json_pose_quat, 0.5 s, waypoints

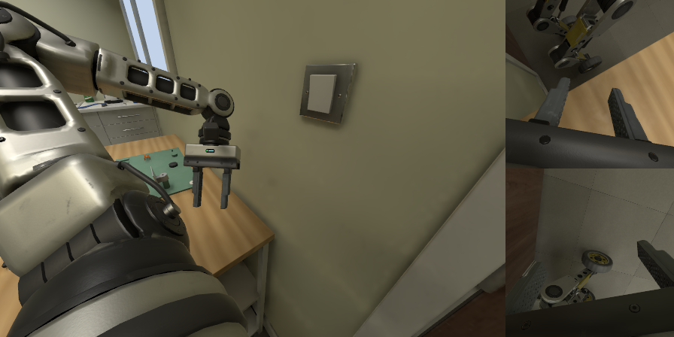R 100 -499 718, 0 0 -100, -87 -50 0, 110. L 177 353 983, -35 -41 -84, -76 65 0, 48. Base. Head 55 30. Camera 92 74 1225, 50 71 -50, 82 -57 0
{"right": {"position": [0.100, -0.499, 0.718], "rotation": [0.002, 0.866, -0.499, 0.000], "gripper": 0.110}, "left": {"position": [0.177, 0.353, 0.983], "rotation": [0.258, 0.400, -0.872, 0.119], "gripper": 0.048}, "base": [0.000, 0.000, 0.000], "head": [0.960, 0.522]}

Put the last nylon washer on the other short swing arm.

{"right": {"position": [0.100, -0.500, 0.717]}, "left": {"position": [0.204, 0.538, 0.915], "rotation": [0.122, 0.589, -0.794, 0.089]}}
